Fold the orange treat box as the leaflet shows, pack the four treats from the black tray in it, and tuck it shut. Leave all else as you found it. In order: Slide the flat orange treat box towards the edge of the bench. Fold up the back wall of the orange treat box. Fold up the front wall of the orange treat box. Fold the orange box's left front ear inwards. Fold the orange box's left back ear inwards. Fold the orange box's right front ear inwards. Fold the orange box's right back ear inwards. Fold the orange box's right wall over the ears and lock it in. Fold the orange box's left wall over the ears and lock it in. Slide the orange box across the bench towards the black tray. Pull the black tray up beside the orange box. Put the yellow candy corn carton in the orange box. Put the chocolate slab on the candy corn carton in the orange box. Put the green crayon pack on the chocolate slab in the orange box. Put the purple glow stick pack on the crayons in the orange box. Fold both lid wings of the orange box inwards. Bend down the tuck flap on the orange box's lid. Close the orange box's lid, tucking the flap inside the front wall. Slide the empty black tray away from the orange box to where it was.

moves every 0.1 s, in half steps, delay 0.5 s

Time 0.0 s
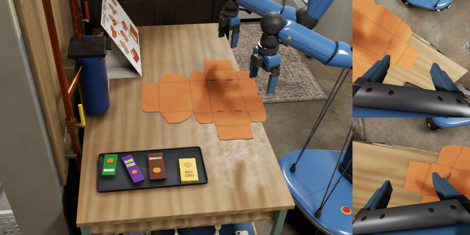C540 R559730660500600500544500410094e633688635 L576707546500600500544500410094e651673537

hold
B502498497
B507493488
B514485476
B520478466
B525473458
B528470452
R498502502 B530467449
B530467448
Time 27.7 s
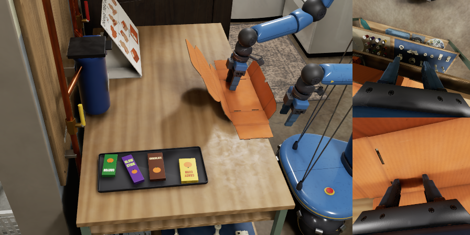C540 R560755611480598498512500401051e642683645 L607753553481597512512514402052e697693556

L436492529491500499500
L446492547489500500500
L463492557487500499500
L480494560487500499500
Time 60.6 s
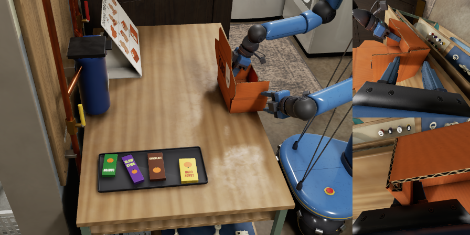C540 R558754622458591494514500401013e656690654 L586737558465550579520587455052e676691547

L457504490497508499500
L480500498
hold
L500500500
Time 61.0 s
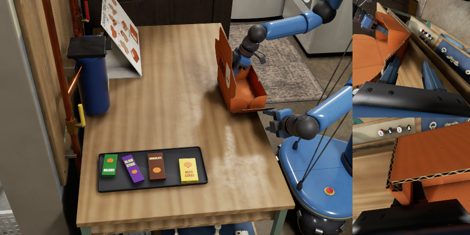C540 R558754622458590494514500401013e657690654 L584745541469553579520585450052e664687537

hold
hold
hold
L500500500
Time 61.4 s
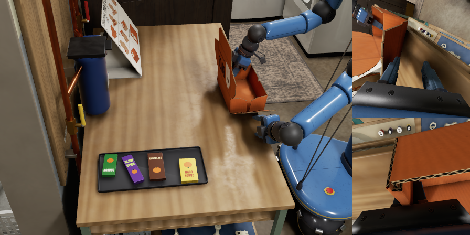C540 R558754622458591494514500401013e656690654 L576747537474554580516584448052e651679529

hold
hold
L500500500
hold
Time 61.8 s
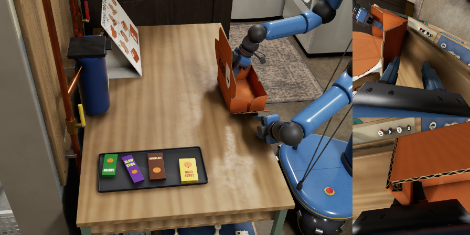C540 R558754622458591494514500401013e656690654 L576747537474555580517584448052e651679529

hold
L498494512
L496484526502502499500
L494474542502504499500
L493466555500504500500
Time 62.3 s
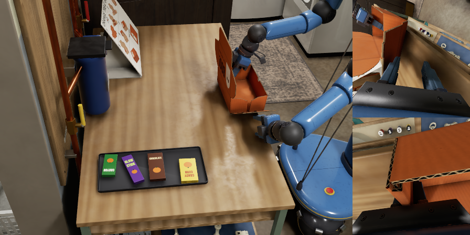C540 R558754622458591494514500401013e656690654 L576747537474555580517584448052e652680530

L493468566497506499500
L489472567497506499500
L488478566496502502500
L489484561494498507500
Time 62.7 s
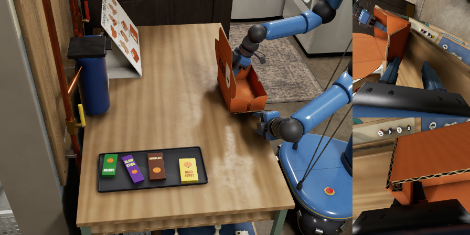C540 R558754622458591494514500401013e656690654 L576744541475554580516584448052e653681532

L489492557488494512500
L489498552483490516500
L492502542473490513500
L493506531464492506500
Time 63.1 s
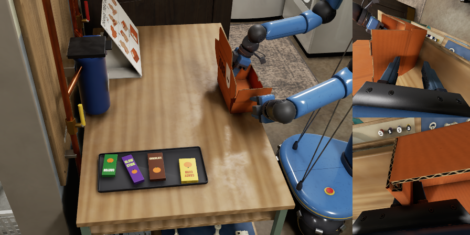C540 R558754622458591494514500401013e656690654 L574737555478556580515583446052e657685539

L495510524457496501500
L496512517450500495500
L498514510445500493500
L498516505444500491500
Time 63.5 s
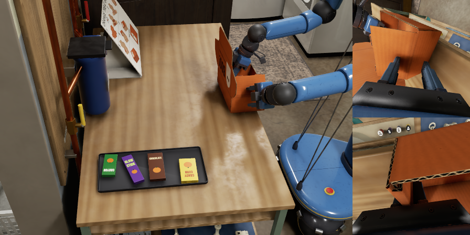C540 R558754622458590493515499401013e657690654 L572736567468563571511577437051e665689547

L497518503444500491500
L497520503445500493500
L496524500455500497500
L493528499467500503500
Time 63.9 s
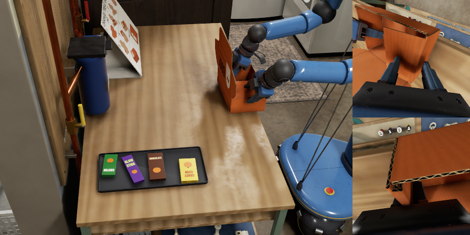C540 R558754622458591494514500401013e656690654 L571737571467583545512550415052e670690553

L491534493480498510500
L489538489491498515500
L487534484495500515500
L487528479497500514500
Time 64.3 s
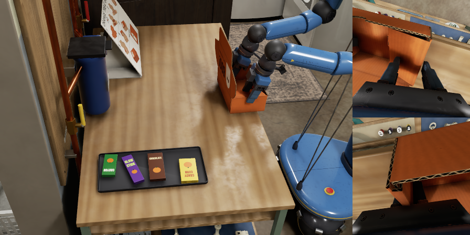C540 R558754622458591494514500401013e656690654 L571741572472596507514512402052e667690558

L488522481498500512500
L490516487499500507500
L494510492500500504500
hold
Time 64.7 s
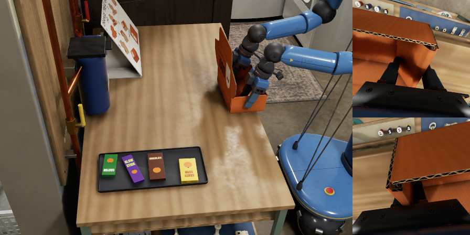C540 R558754622458591494514500401013e656690654 L569748571464593495515500401052e668690560

hold
L497500499498500501460
L497500499500500500460
L498502501499500498460
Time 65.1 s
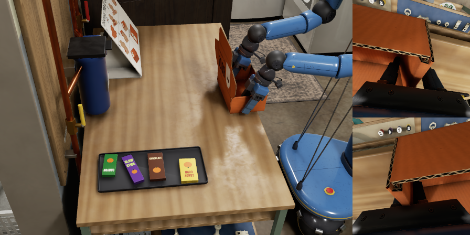C540 R558754622458591494514500401013e656690654 L567752568457590494514500401052e670690559

hold
L500502496498500501460
L501502491498498501469
hold
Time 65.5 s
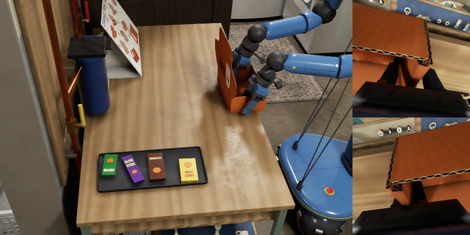C540 R558754622458591494514500401013e656690654 L567752567456590494514500401052e671691559

hold
hold
hold
hold
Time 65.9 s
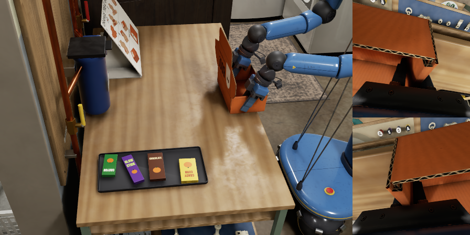C540 R558754621458591494514500401013e656690654 L566751568456590495514502401019e670691559

hold
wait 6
L498500501500500500500
hold
hold
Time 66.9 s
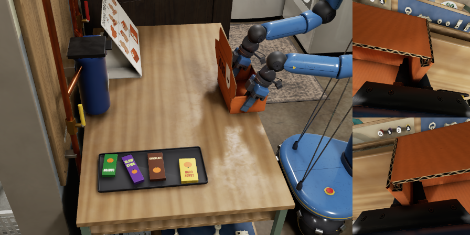C540 R558754621458591494514500401013e656690654 L567751567456590495515501401016e671691559

hold
L498500501500500500500
hold
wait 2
L499500503500500500512
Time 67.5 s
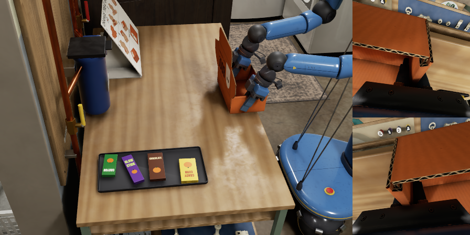C540 R558754621458591494514500401013e656690654 L566751567456590495515502401015e671691559

hold
hold
hold
hold
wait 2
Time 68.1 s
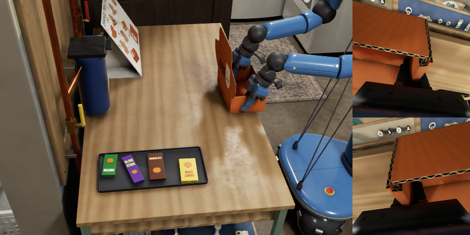C540 R558754621458591494514500401013e656690654 L566751567456590495515502401014e671691558

L500502500497500499500
L502502499
L500498500497500499500
L500496500
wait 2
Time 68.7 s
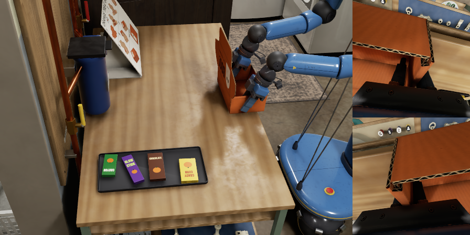C540 R558754621458591494514500401013e656690654 L566751567456590496515502401026e671691559

L498500501500500500474
hold
hold
hold
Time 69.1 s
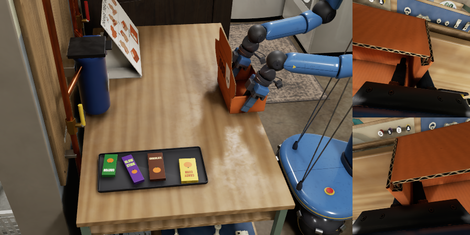C540 R558754621458591494514500401013e656690654 L567751567456590494515500401026e671691559

hold
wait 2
L499500503
hold
hold
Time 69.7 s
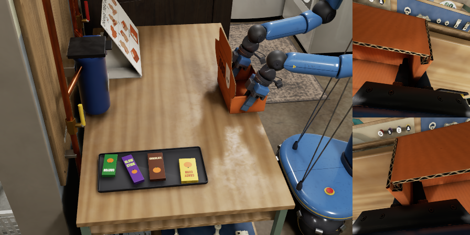C540 R558754621458591494514500401013e656690654 L567751567456590494515500401015e671691559

L499498503
hold
L499500503
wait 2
R499510503500500504507 L499506503500500500507
R501512502 L499512503
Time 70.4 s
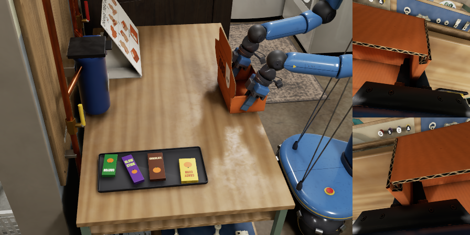C540 R558754621458591494514500401013e656690654 L567750567456590493515500401013e671691559

R501516502 L499522503
R500520500500498504500 L499532503
R500522500 L499542503
R500524500 L501544502
R500526500 L501540502501498497507
L499540503
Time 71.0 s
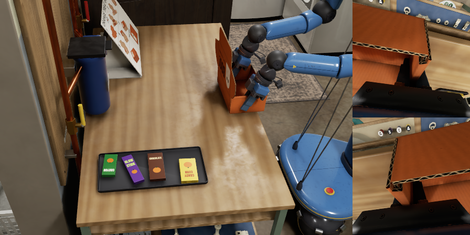C540 R558754621458591494514500401013e656690654 L567751567456590493514500401013e671690559

L498538501
L498536501
R500520500 L498526501
R500514500 L498516501
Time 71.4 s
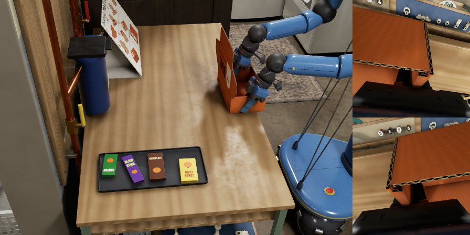C540 R558754621458590494514500401014e656689654 L567754567457590493514500401014e670690559

R500508500 L496508502
R501504502 L496502502
R500502500 L496500502
hold
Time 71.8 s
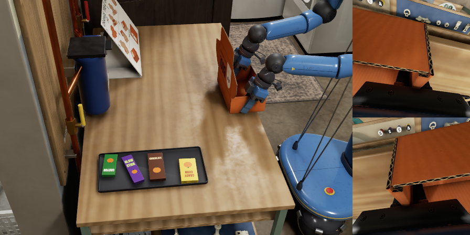C540 R558754621458590494514500401013e655689653 L567754567458590494514500401014e669690559

R500504500
L496502502501500502507
hold
hold
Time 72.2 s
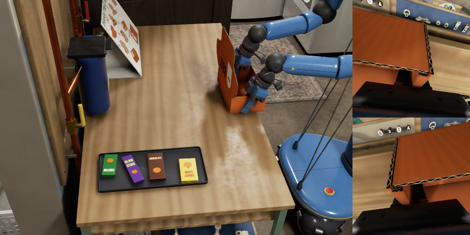C540 R558754621457590494514500401014e657690654 L567754567458590494514500401014e670691559

hold
B502505496
B506515490
B510525483
B513534477
B516543471
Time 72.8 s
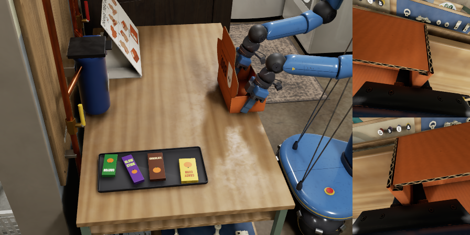C540 R558754622457590494514500401013e657690654 L567754567457590494514500401014e670690559

B519550466
L496504497 B522554462
B524557460
B524559459
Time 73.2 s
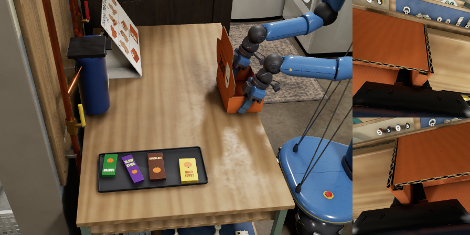C540 R557753620456590495510500401013e657690649 L563754565457590495510500401014e667690554

B524559458
B524558459
B523555462
B520550465
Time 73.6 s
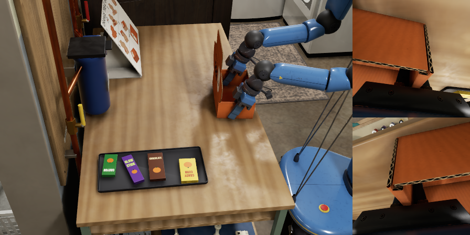C540 R552753612456590500499500400013e655690632 L552754557457590500500500400014e655690536

B517543470
B513535476
B510526481
B506516488
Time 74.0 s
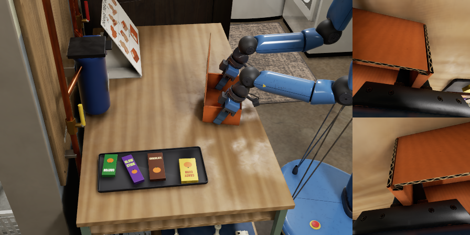C540 R544753604457590506487500401013e649690611 L538754550458590506487500401014e637690516

hold
hold
hold
hold
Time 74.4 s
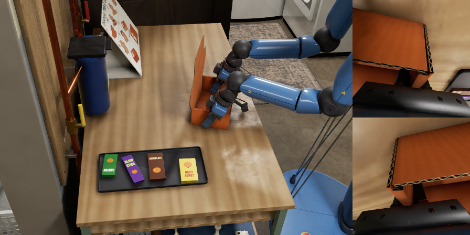C540 R539754599458590510478500402013e643690596 L528754546459591510478501402014e622690502

hold
hold
R499500499500500500500 L499500499500500500500
hold
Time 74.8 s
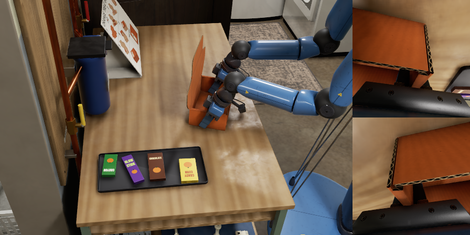C540 R538753599458590510477500403013e642690593 L526754545458590510477500403014e619690500

hold
hold
R500500500500500500500 L500500500500500500500
hold
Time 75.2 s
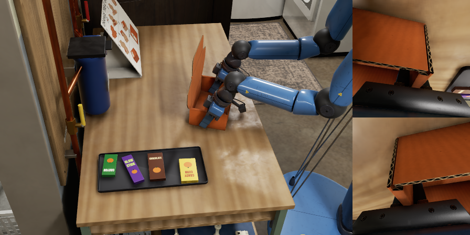C540 R538754599458590510477500403013e642690593 L526754546459590510477500403014e619690500

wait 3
R500498500500500500530 L500498500500500500516
hold
hold
L500500500
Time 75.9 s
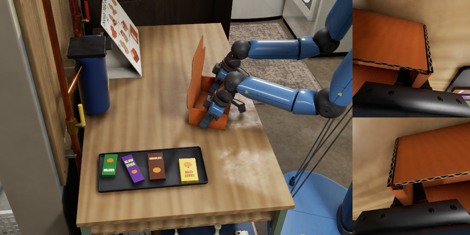C540 R538753599459591510477500403013e642690593 L526754545459591510477500403014e619690500

hold
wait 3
R500492500501500501500 L500490500
R500474500 L497472500500500503500
R499450499 L496448499
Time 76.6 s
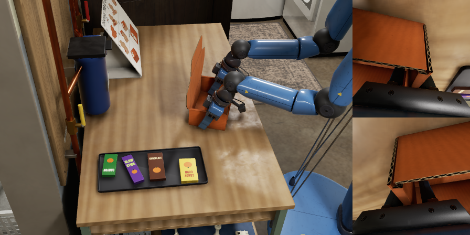C540 R538753599459591510477500403043e642690593 L526753545459591510477500403030e619690500

R499428499 L494424497
R503424506500498500500 L496420484499506499500
R514432517500494500500 L505434462496516496500
R528444534500486500500 L514452434492528491500
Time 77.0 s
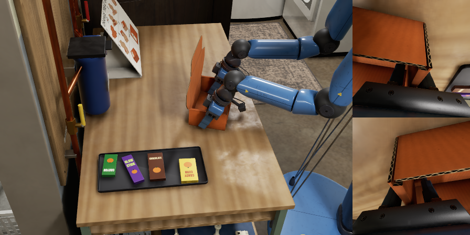C540 R538752599458590510477500403043e642690593 L526752545459591510477500403030e619690500

R545458551500478500500 L521466407487538490500
R556468560501474499500 L521482398486546489500
R557470564501472499500 L515498407486550486500
R550474557501476499500 L502510419483550486500
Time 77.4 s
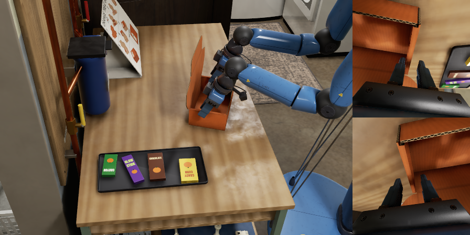C540 R539737600458590510478500402043e643690593 L525736543459590511473499404030e619691499

R538480544501482499500 L491522431483552486500
R521488527500488500500 L485532439483554486500
R508496511 L485532442483554486500
L487530440483554486500
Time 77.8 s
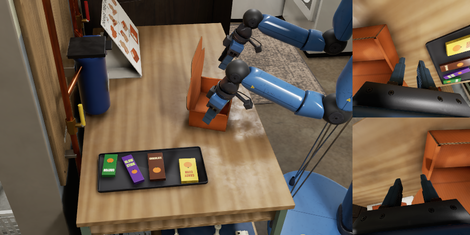C540 R549727612457590503495501400043e650692596 L529730523470594514445495417030e622692494

R501500499501500499500 L487528440483552486500
L488526448485546487500
L491520462489536491500
L495512477493524496500
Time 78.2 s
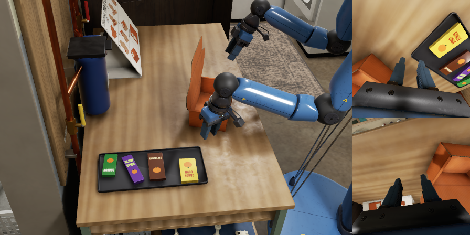C540 R556724620457590497508501400043e654692597 L528735508486598511416494446030e616690492

L497504489496510499500
hold
hold
hold
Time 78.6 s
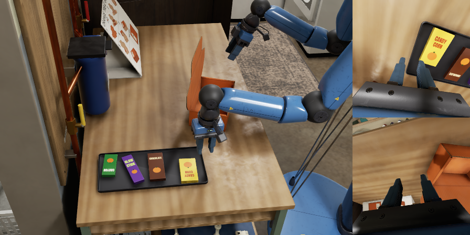C540 R556724620457590498508501400043e654692597 L525741496499600503402499481030e606687491

hold
hold
R500498500
R503498500
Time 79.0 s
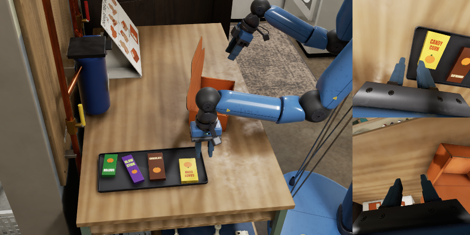C540 R556724620458591498508501400043e654692597 L524742494500600500401500489030e604686490

hold
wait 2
L501512501500500500492
L501524501
L503536503
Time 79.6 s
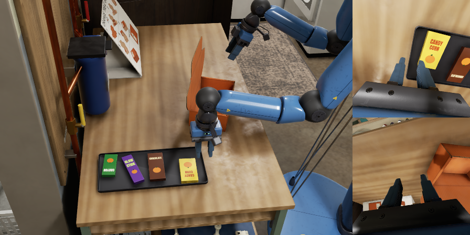C540 R557723620458591498508501400043e654692597 L524742494500600500401500489030e604686490

L501542504
L500538503
L500526500
L500518500
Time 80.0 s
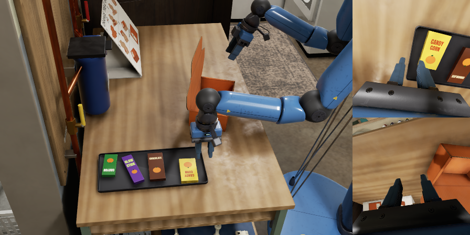C540 R557723620458590498508501400043e655692597 L524744494500600500401500489030e604686490

L500512500
L500504500
hold
hold
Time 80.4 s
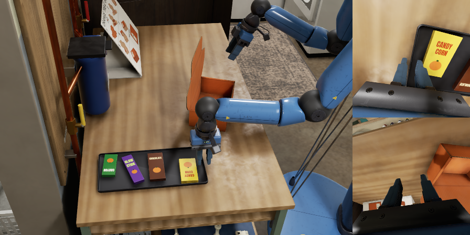C540 R557723620458591498508501400043e655692597 L525753495501600500401501489022e604686491

hold
hold
L503498500
hold
hold
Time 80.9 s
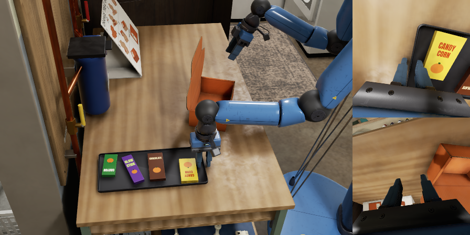C540 R557723620458591498508501400043e655692597 L525755495500600500401500489022e604686491

hold
L499500499500500500478
hold
L500498500
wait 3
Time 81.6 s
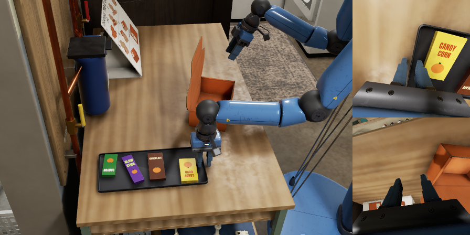C540 R557723620458591498508501400043e655692597 L525755495500600500401500489022e604686491

L506500500
L514500503
R500498500 L527500505
L540500503
